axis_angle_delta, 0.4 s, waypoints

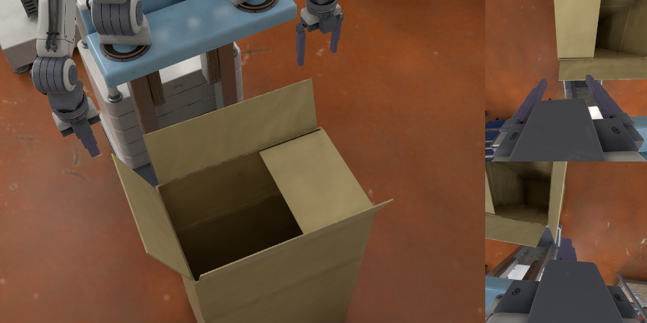R 587 -366 1105, -2 5 -100, 2 -100 -5, 0. L 576 199 1114, 0 0 -100, 0 -100 0, 80. Camera 1426 -381 2109, -53 23 -81, 45 89 -4

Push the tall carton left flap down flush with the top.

right position: 6.3 -0.9 -9.0; rotation: 0.89 0.12 0.45 1.9
left position: 0.0 0.0 0.0
